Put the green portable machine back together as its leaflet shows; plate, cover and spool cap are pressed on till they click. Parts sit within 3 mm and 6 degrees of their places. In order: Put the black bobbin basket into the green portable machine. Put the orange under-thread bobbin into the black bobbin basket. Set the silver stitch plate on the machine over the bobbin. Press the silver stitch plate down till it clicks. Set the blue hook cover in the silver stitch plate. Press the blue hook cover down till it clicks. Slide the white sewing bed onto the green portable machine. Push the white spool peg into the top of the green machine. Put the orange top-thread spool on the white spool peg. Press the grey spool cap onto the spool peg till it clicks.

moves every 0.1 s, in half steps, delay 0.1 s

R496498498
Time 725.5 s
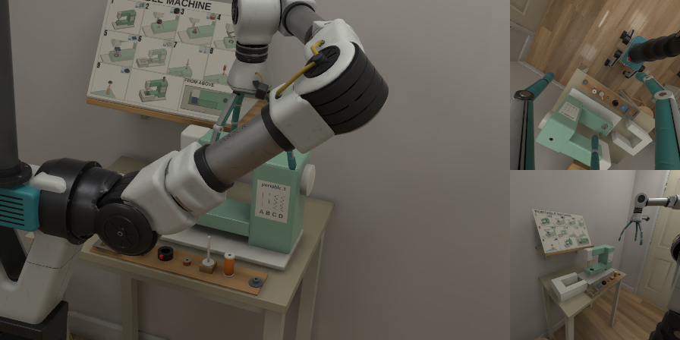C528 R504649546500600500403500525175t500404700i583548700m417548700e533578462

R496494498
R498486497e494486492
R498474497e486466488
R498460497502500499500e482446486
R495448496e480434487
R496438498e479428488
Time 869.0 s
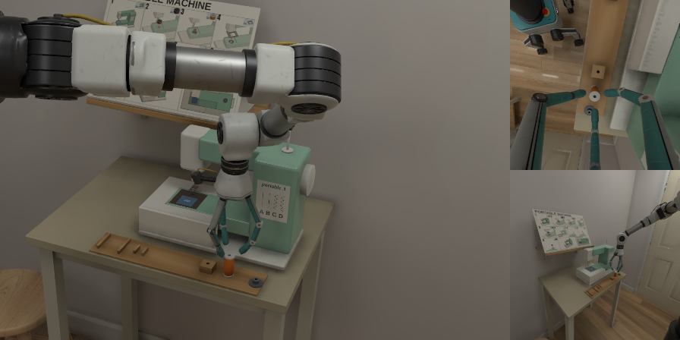C528 R499718567500600500562500578041t500473699i523514699m477514699e525589502

R499556498
R499558498
R497552497
R497538497
R497526497
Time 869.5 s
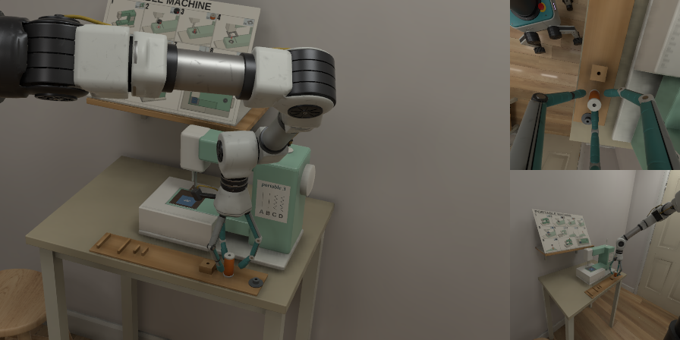C528 R499729567500600500562500579041t500473699i523514699m477514699e524593507

hold
R497506497
hold
Rt500502500i498499500m502499500
Rt500507500i493496500m507496500
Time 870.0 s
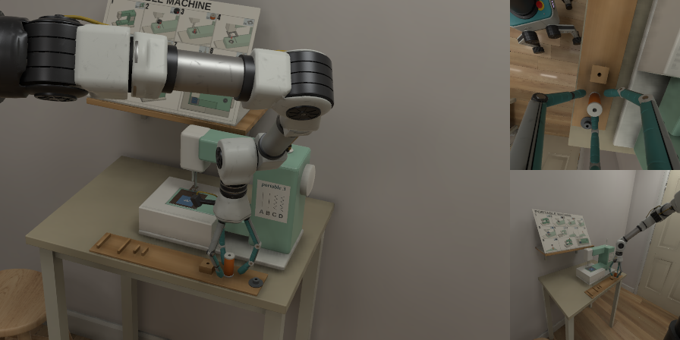C528 R499732567500600500562500579041t500473699i523514699m477514699e523595509

Rt500511500i490494500m510494500
Rt500511500i491494500m510494500
Rt500503500i496497499m504498499
R497496499t500506498i491495497m509495497
Rt500510496i486492494m513492494
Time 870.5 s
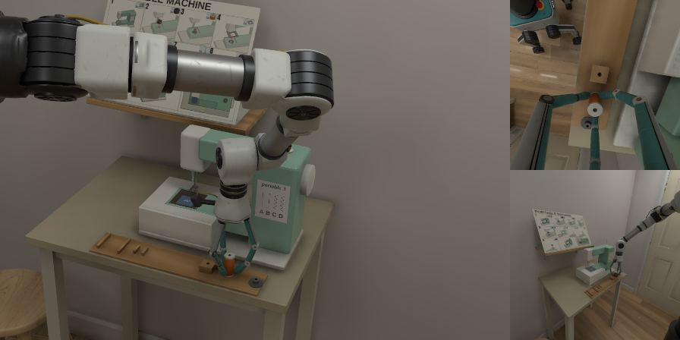C528 R499732566500600500562500579022t500482700i515508699m485509699e523595509

Ri487493495
Rt500509497
hold
Rm512493496
Ri488492495
hold
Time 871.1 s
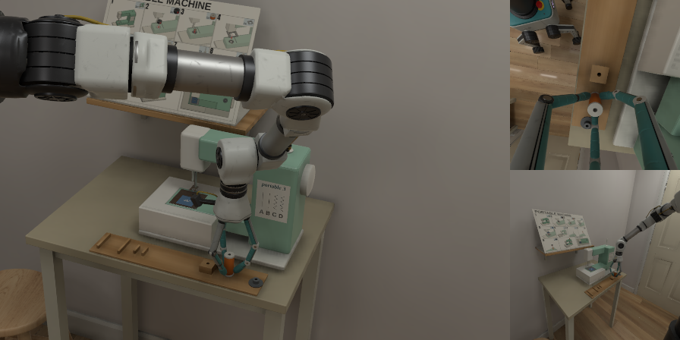C528 R499732567500600500562500579019t500484699i514508699m486508699e523595509

R499488496
R499474498
R503448503500504500500
R508420510500508500500
R515392518500512500500
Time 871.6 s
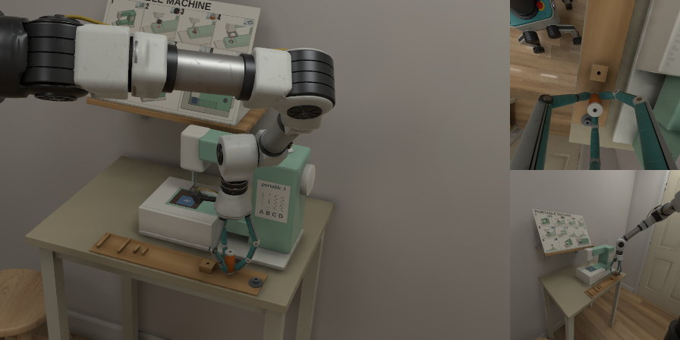C528 R500729567500600500562500578019t500484699i514508699m486508699e524593507

R519372523500516500500
R522362526500518500500
R522358528500520500500
R525356530500520500500
R525356530498520501500
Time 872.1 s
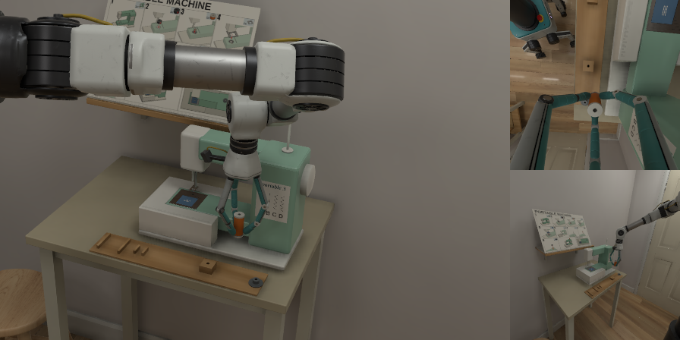C528 R504705572500600501570499571019t500484699i514508699m486508699e526586497

R527356531498520501500
R530356532498520501500
R531358536500520500500
R534360539500520500500
R538364542500522500500
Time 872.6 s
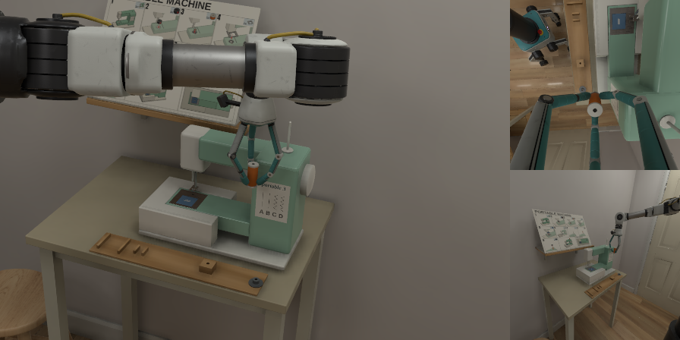C528 R510676579500600501580500561019t500484699i514508699m486508699e526582493

R540366548500522500500
R543376553499520498500
R549394557499518498500
R556424563499512498500
R562460570500508500500
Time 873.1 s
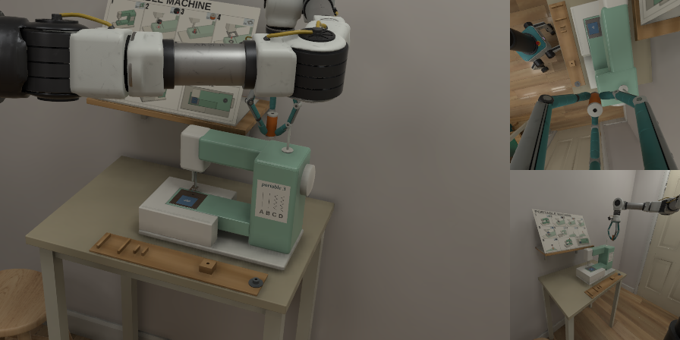C528 R519650589500600501588500548019t500484699i514508699m486508699e526583500

R557484567
R546498554
R529500536
hold
Re496492512
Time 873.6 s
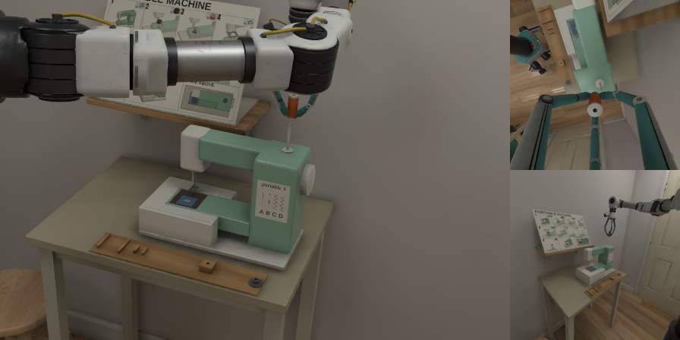C528 R530646602499600500589501545019t500484699i514508699m486508699e523585513

Re499492504
hold
hold
hold
hold
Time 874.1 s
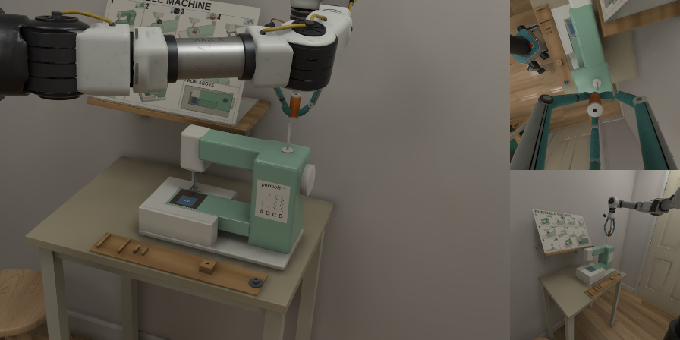C528 R531646603500600501589500545019t500484699i514508699m486508699e523584513

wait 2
R492504509
R489512517
R489520518
R491522511
R495518504
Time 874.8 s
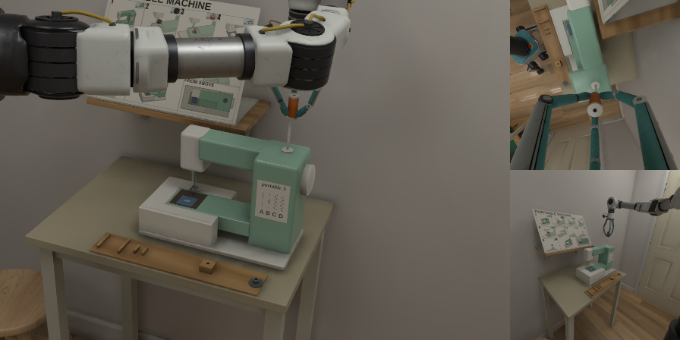C528 R530648605500600501589500545019t500484699i514508699m486508699e522584516

R496514499
hold
R497502497
hold
hold
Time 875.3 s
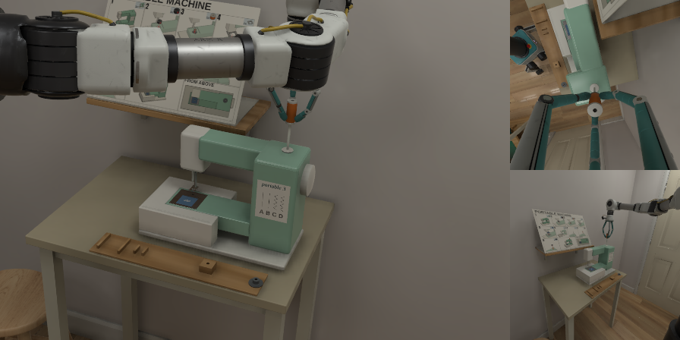C528 R530651606500600501589500545019t500484699i514508699m486508699e522585516

hold
R497514497
R497532497
R497554497
R499564496
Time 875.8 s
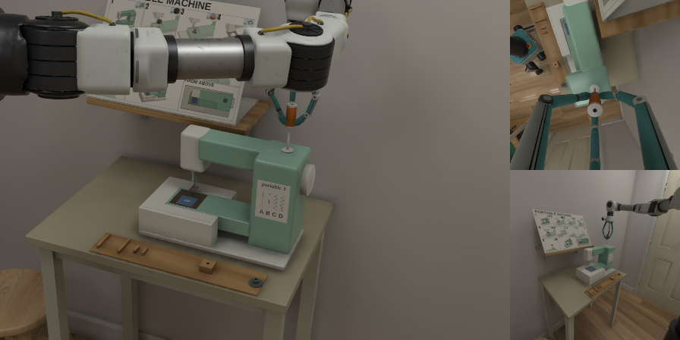C528 R530654606500600501589500545019t500484699i514508699m486508699e522585516

R499564496
R499556496
R497540497
R497528499t500506498i492493497m509495497
R497516497t500502499i497498499m503498499
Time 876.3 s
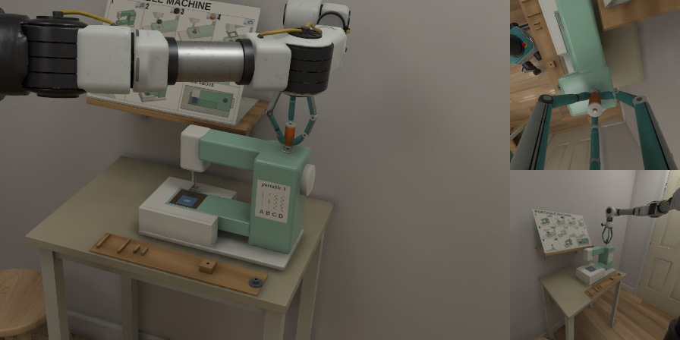C528 R530666606500600501589500545019t500484699i514508699m486508699e522588516

Rt500499500i500501500m499500500
Rt500499500i501501500m499501500
Rt500499500i501501500m498501500
Rt500498500i502501500m498501500
Rt500494500i505503500m495503500
Rt500494500i506503500m494504500
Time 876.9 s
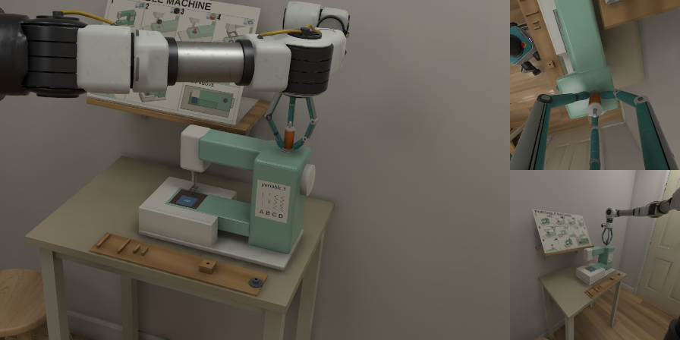C528 R530668606500600501589500545025t500481699i516509699m484509699e522588516

Rt500495500i505503500
hold
hold
Rt500499500i501500500
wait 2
R497478499
R497458499t500500501
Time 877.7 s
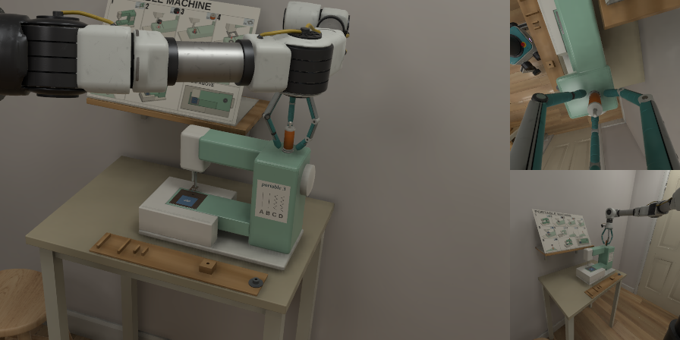C528 R530668606500600501589500545040t500474699i523513699m478513699e522588516

R495426498
R494406496
R494408487
R492424475
R483448449
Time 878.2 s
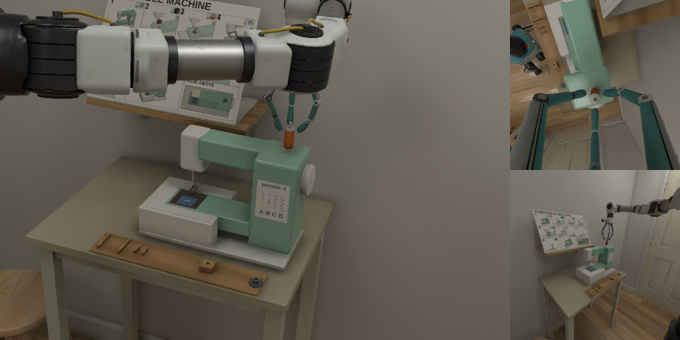C528 R529655606500600501589500545040t500473700i523513699m478513699e522586515

R473472421t500503499i498499500m502499500
R466498402t500506499i496498500m503498500
R465526398500496500500t500505500m503498500
R468558407500492500500t500504500i496498500m503498500
R472588419498490501500t500499500i500500501m499500500
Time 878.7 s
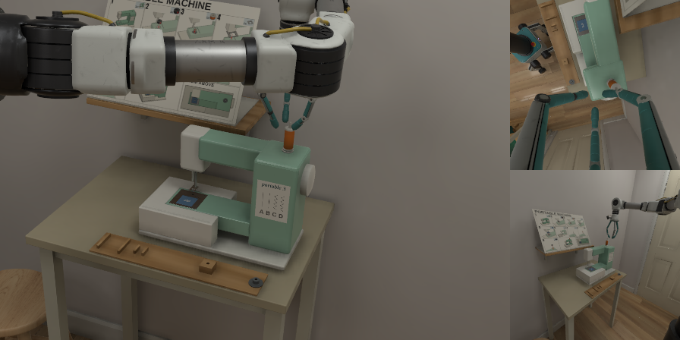C528 R525650591500600501589499546032t500479699i520511699m480511699e525582501

R475606428498488501500t500504499i495497499m505497499
R479616433498486501500t500501500i498499500m501499500
R481620437498486501500i497498499m502499500
R482624441501486502500t500505499i493496498m506497498e501500478
R482626447501488502500t500501500i499499500m501500500e501508491
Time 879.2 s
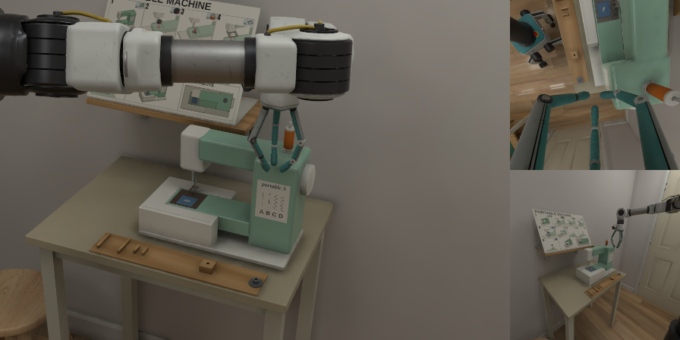C528 R521672577501600500585499553025t500481699i516509699m483509699e526579489

R484628453501488502500t500504499i495497499m505497499
R484628455500488500500t500497501i505503502m497502502
R487630456500488500500
R487630456500488500500
R488628458500488500500i501501500
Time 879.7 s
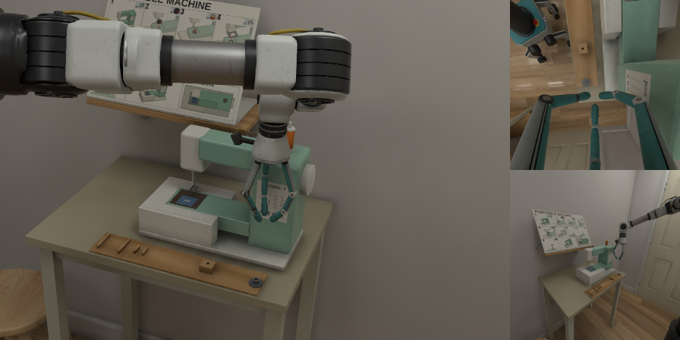C528 R518699567500600500580500560022t500482699i515509699m485509699e526581490

R487622462500488500500
R489610468502490499500
R492584477
R493558486
R496532493
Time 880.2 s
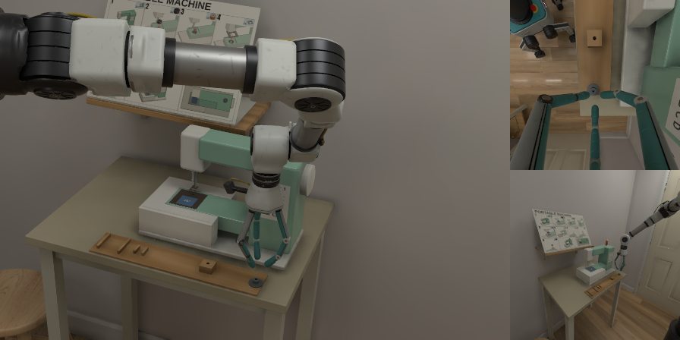C528 R516723560500600500575500566024t500481699i516509699m484509700e526587498

hold
hold
hold
hold
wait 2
R496506499
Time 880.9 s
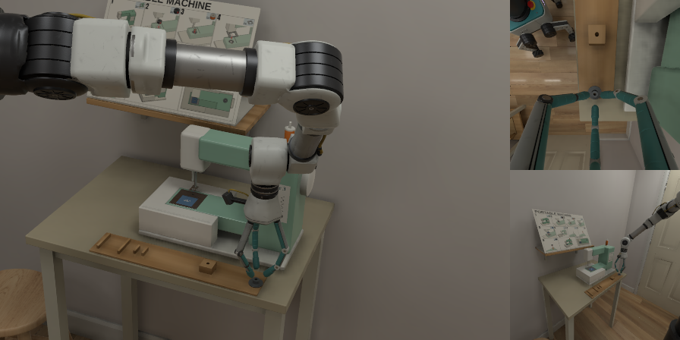C528 R516727560500600500575500566024t500481699i516509699m484509700e525588500

R494514500
R494524500
R493526498
R495524498497500499500
R497518497
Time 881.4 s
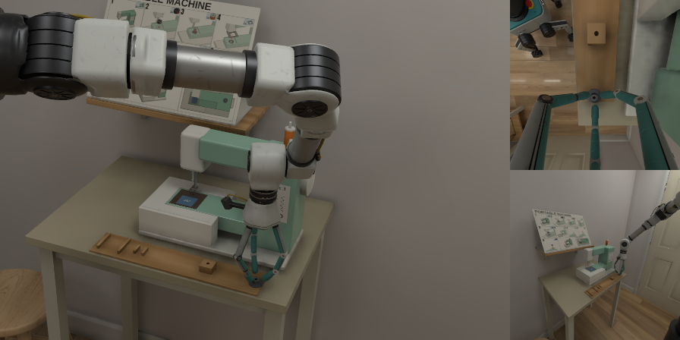C528 R515732560500600500575500566024t500481699i516509699m484509700e525590502

R497510497
hold
hold
Rt500502500i498499500m502498500
R497498499t500504500i496497500m504497500
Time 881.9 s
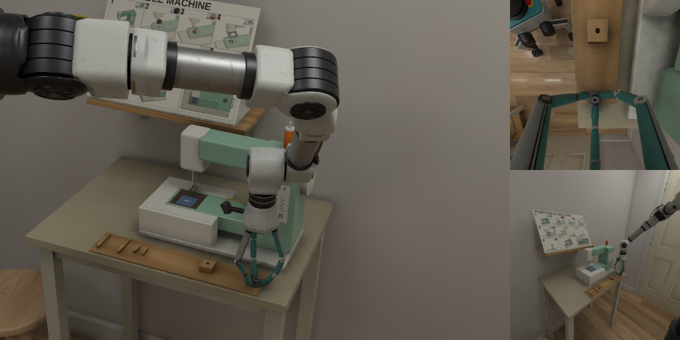C528 R515734560501600499575500566024t500481699i516509699m484509700e525592504

Rt500504500m504497500
Rt500504500i496497500m505498500
Rt500503499i495497498m505497498
Rt500507497i490494496m510494496
Rt500510496i487493494m513493494
Ri487493495
hold
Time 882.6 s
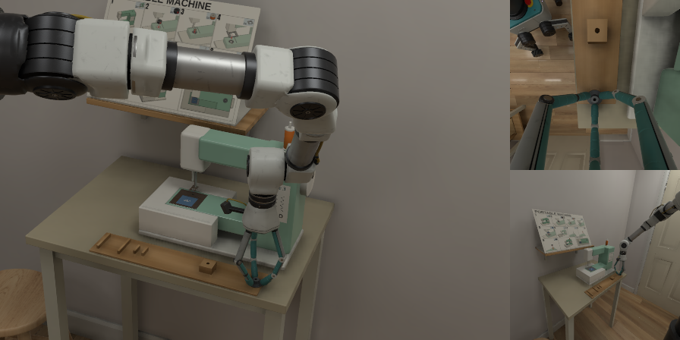C528 R515734560501600499575500566020t500483699i514508700m486508700e525592504

hold
R497482499
R497466499
R498438505502502499500
R499414509500504500500
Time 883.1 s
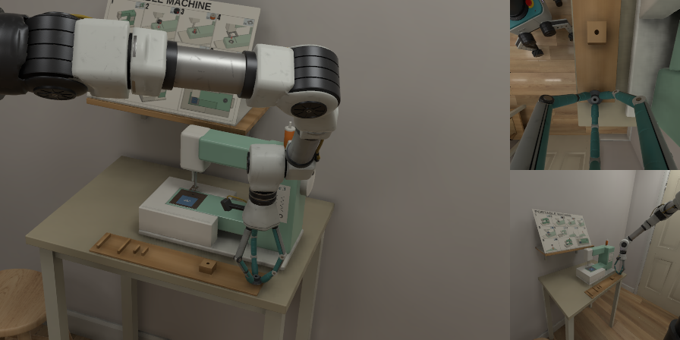C528 R515731560501600499575500566020t500484699i514508700m486508700e525591503

R499392515500508500500
R500376519500510500500
R501368523500512500500
R502364525500512500500e505470452
R503364527498512501500e502480457
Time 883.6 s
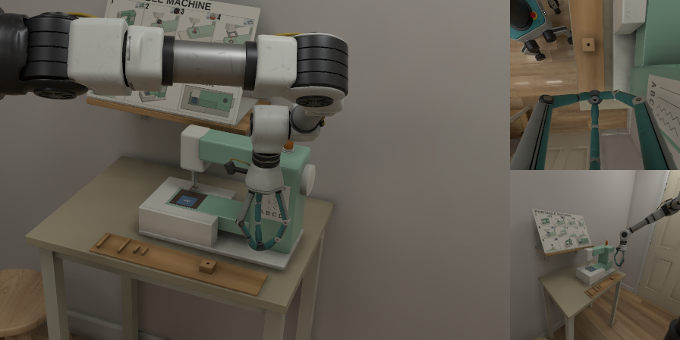C528 R516708564501600500579499562020t500484699i514508700m486508700e526583494

R503366533498510501500
R504368537498510501500
R504370543500512500500
R504370549500512500500
R506372555500512500500
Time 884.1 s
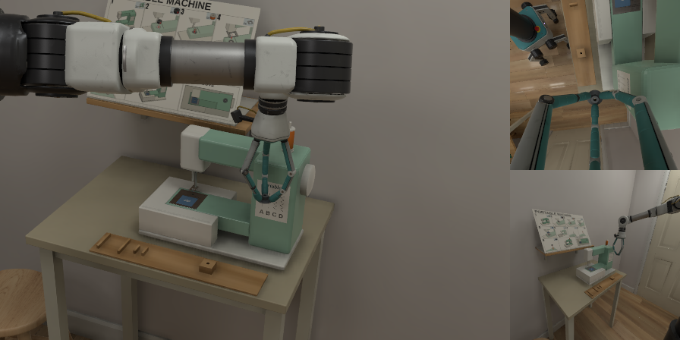C528 R517682572500600500583500555020t500484699i514508700m486508700e526580488

R507374559500510500500
R508376561500510500500
R510378560500510500500
R510382560500512500500
R519402563
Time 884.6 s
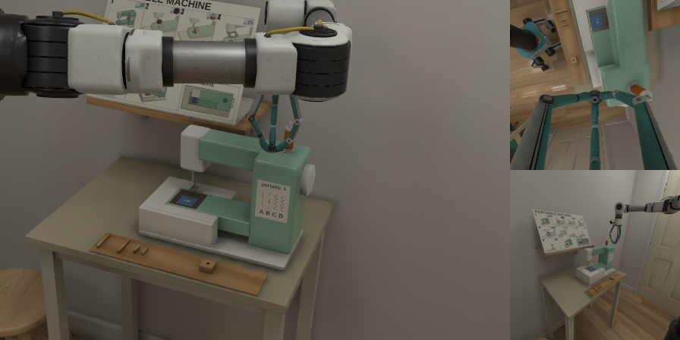C528 R519657584500600500587500549020t500484699i514508700m486508700e526580494

R531428566499508498500
R543460570
R551484569
R545498557
R534502539
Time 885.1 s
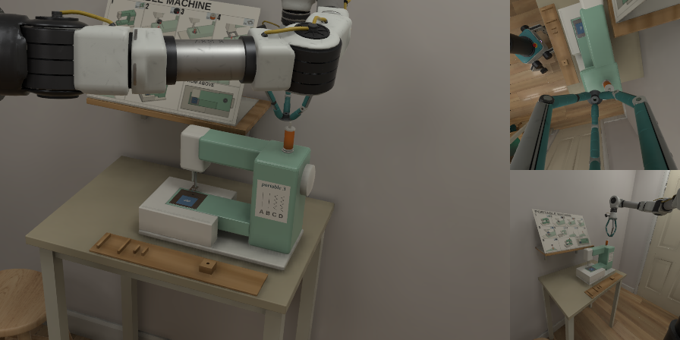C528 R527646599500600499589500545020t500484699i514508700m486508700e524583508

R518500521
hold
R500496500
hold
hold
hold
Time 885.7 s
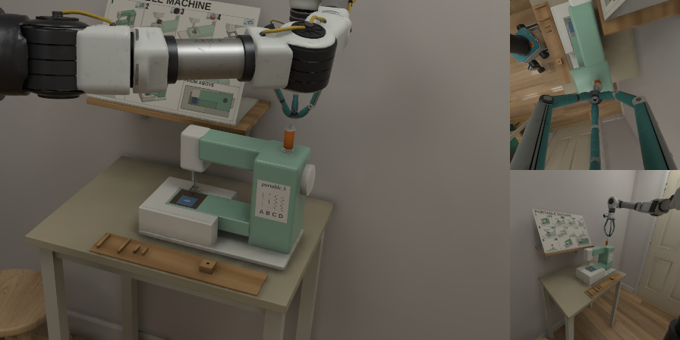C528 R531646603500600500589500545020t500484699i514508700m486508700e523585514

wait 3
R493504504
R489512512
R487520517499500498500
R488522515
R492520509
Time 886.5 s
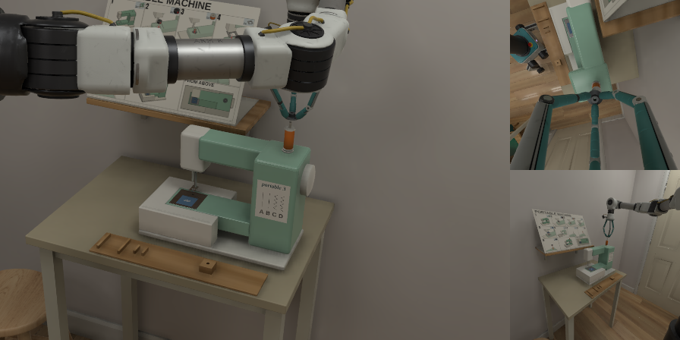C528 R530649605501600499589500545020t500484699i514508700m486508700e522585516

R496516501
R497512499
R497508497
R497504497
hold
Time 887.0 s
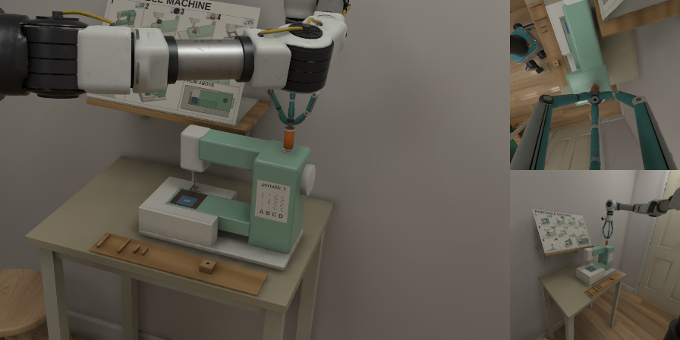C528 R530652606501600499589499545020t500484699i514508700m486508700e522586517

hold
hold
R497504499
R497510499
R497516497
R497516497
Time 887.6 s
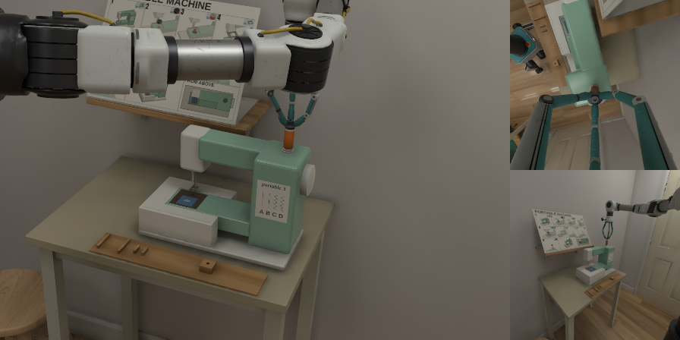C528 R530654606501600499589499545020t500484699i514508700m486508700e522586517

R497516497
R497516497
R497520497
R497524499
hold
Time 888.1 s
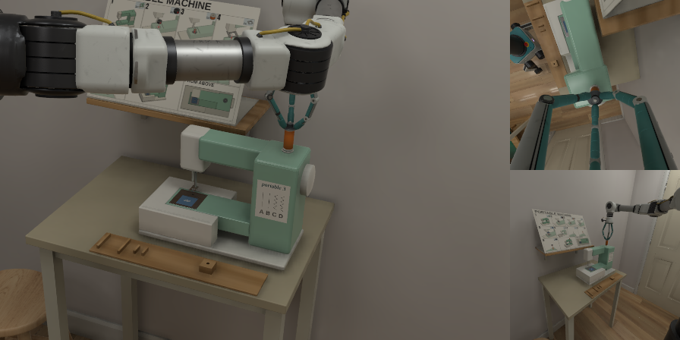C528 R529656606501600500589499545020t500484699i514509699m486509699e522587517

hold
R499522498
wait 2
R499516498
R499508498
R499502498
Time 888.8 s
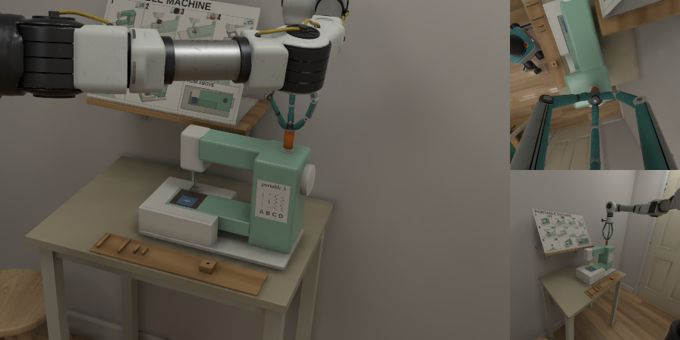C528 R529656606501600500589499545020t500485698i514509699m486509699e522587517

R497496499t500508498i488492496m513492496
Rt500505498i492494497m509494497
R497496497t500498500i500499499m501499499
Rt500494500i505502500m496503500
Rt500494501i506503501m495504501
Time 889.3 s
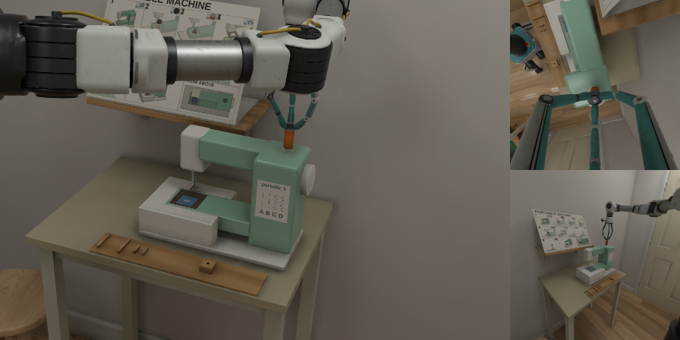C528 R530656606501600499589499545020t500483698i514508699m486508699e522587517

Rt500495501m494504501
R497492497t500496501i504502501m496502501
R497478497t500491500i507504500m493504500
R494462494t500487500i511507500m489506500
R483452476t500489500i510506500
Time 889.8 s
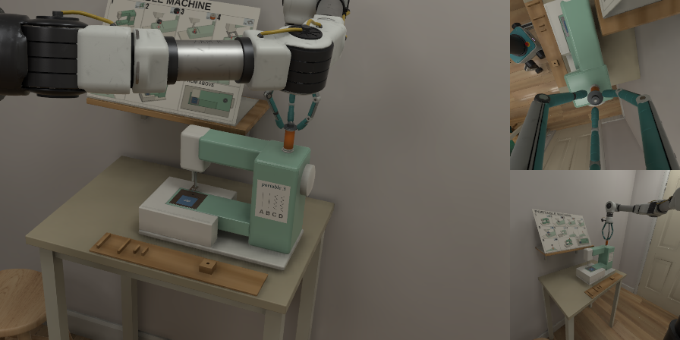C528 R530655606501600499589499545038t500474700i522512700m478513700e522587517

R470450455m494503500
R451452426
R438454401
R431458391
R432462394
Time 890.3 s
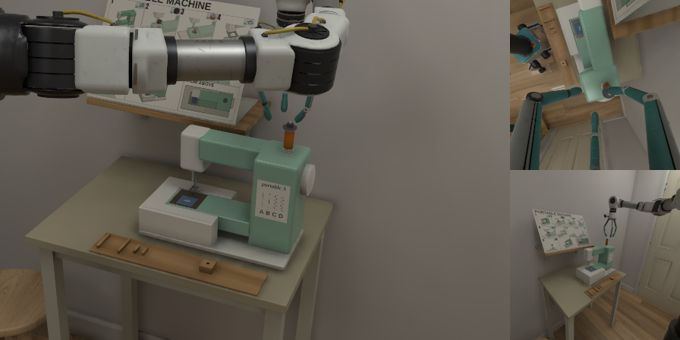C528 R524646596502600500589498545060t500463700i531518700m469518700e524583507

R444470416
R460480440e506490449
R475488464e504500473
hold
hold
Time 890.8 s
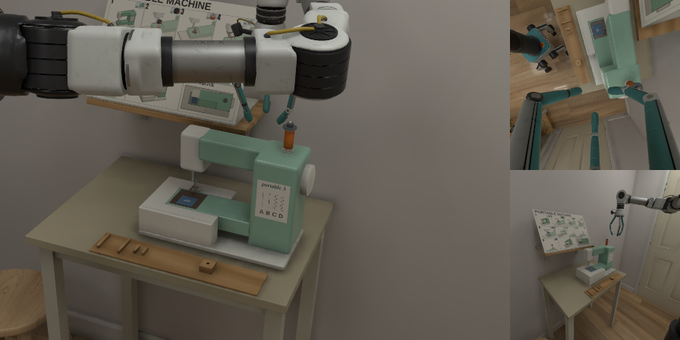C528 R514640580502600500589498545060t500463700i531518700m469518700e526579493

hold
hold
hold
hold
hold
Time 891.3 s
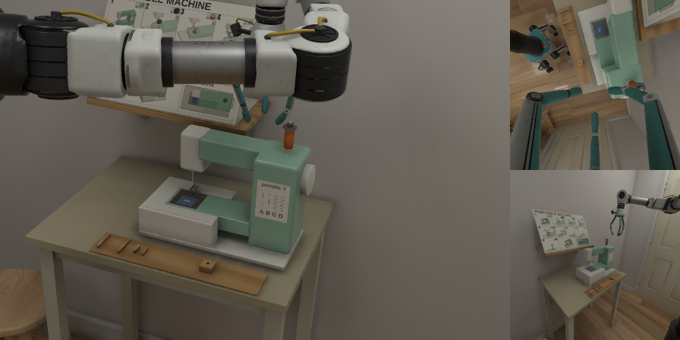C528 R513640580501600499589499545060t500463700i531518700m469518700e526580493

hold
hold
hold
hold
hold
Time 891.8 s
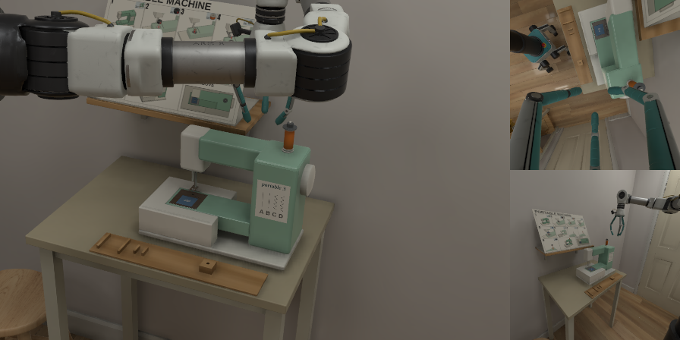C528 R513640580501600499589499545060t500463700i531518700m469518700e526580493

done
